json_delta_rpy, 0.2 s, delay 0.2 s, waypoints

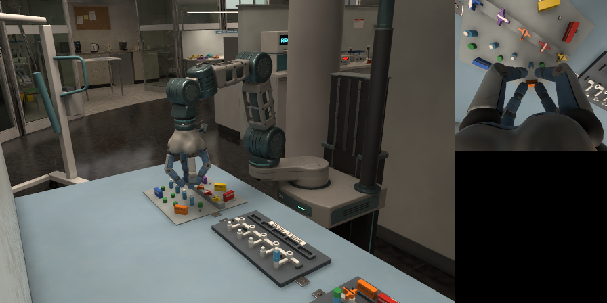R 543 15 85, 0 0 -100, 22 97 0, 26, tips 0 -23 158, 22 0 158, 0 23 157, -22 0 157. Base. Camera 928 916 502, -47 -82 -32, -86 51 -3

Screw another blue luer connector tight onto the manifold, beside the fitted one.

{"arm": {"position": {"x": -2.9, "y": -1.2, "z": -10.3}, "rotation": {"roll": -0.1, "pitch": 0.1, "yaw": -0.5}, "grip": 0.17, "thumb": {"thumb_x": 0.0, "thumb_y": -0.6, "thumb_z": -0.6}, "index": {"index_x": -0.1, "index_y": 0.0, "index_z": 0.0}, "middle": {"middle_x": 0.0, "middle_y": 0.8, "middle_z": -0.2}, "ring": {"ring_x": -0.5, "ring_y": 0.0, "ring_z": 0.1}}}
